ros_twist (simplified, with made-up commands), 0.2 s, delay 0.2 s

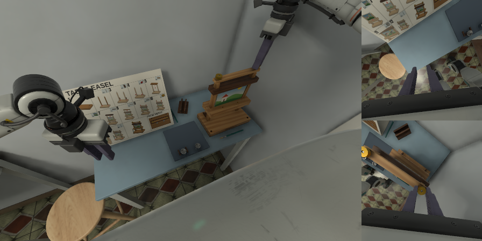R 510 -538 1036, 0 0 -100, 46 -89 0, 25. L 401 129 927, 0 0 -100, -38 -92 0, 30. Base. Head -23 53. Camera 139 -29 1352, 56 -24 -80, -39 -92 0

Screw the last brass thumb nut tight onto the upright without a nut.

right_twist: {linear: {x: 0.000, y: -0.002, z: 0.000}, angular: {x: 0.00, y: -0.01, z: -2.02}}
right_gripper: {position: 0.000}
left_twist: {linear: {x: 0.000, y: 0.000, z: 0.000}, angular: {x: 0.00, y: 0.00, z: 0.00}}
left_gripper: {position: 0.030}
cmd_vel: {linear: {x: 0.000, y: 0.000}, angular: {z: 0.00}}
head: {pan: 0.00, tilt: 0.00}
